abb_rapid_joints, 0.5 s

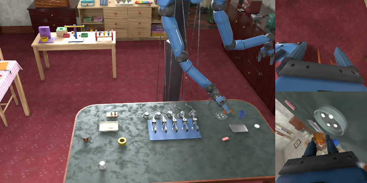R joints -39 19 40 -94 -22 52, 588 95 54, 86 23 -45, -50 47 -72, 33. L joints 72 19 88 1 -100 -140, 236 689 188, 5 12 -99, 93 36 9, 94. Torso joints 775. Base. Camera 1718 -1010 1257, -77 27 -58, 33 94 1
T_ROB_R: MoveAbsJ [-39.4,19.1,40.3,-93.8,-21.8,51.7], vmax, fine, tool0;
T_ROB_R: g_MoveTo 33.4;
T_ROB_L: MoveAbsJ [72.0,19.4,88.2,0.6,-100.3,-140.4], vmax, fine, tool0;
T_ROB_L: g_MoveTo 94.0;
Set_torso [774.9];
Set_base [0.0,0.0,0.0];

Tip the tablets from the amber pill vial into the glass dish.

T_ROB_R: MoveAbsJ [-38.2,19.1,39.6,-98.8,-21.2,76.9], vmax, fine, tool0;
T_ROB_R: g_MoveTo 23.6;
Set_base [0.0,-0.2,0.0];
